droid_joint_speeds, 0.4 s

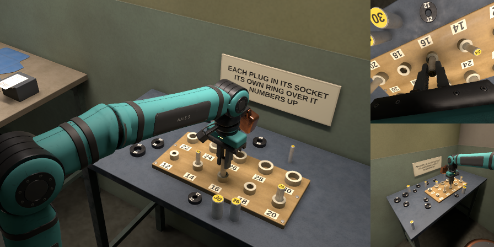R joints 17 -1 103 0 78 -4, 621 -176 69, 0 0 -100, 23 97 0, 16. Camera -194 -516 830, 71 41 -58, 50 -86 0

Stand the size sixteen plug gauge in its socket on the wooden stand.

[0.00, 0.01, 0.05, 0.00, -0.06, 0.00, 0.90]
